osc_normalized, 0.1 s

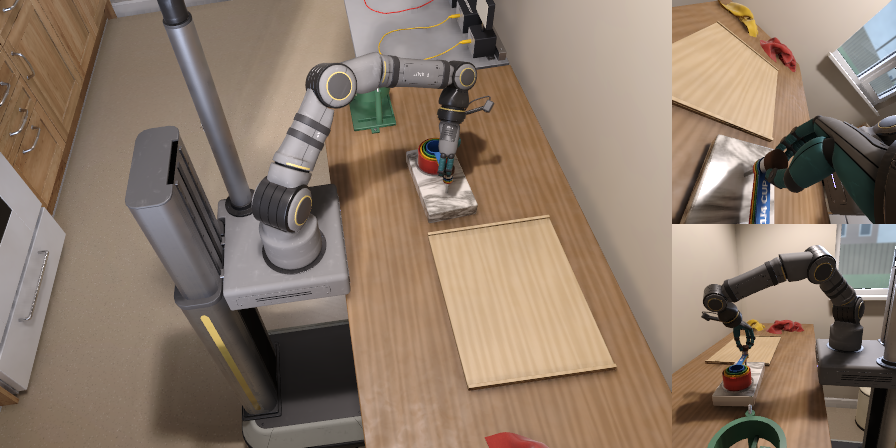R 449 142 129, 0 -1 -100, -45 -89 1, 21, tips 12 22 104, 18 56 105, 3 55 105. Base. Camera 187 -777 1131, -2 62 -78, 99 -10 -10

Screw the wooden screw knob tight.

[0.000, 0.000, 0.000, 0.000, 0.000, 0.000, 0.84, 0.000, 0.000, 0.000, 0.000, 0.000, 0.000, 0.000, 0.000, 0.000, 0.000, 0.000, 0.000]
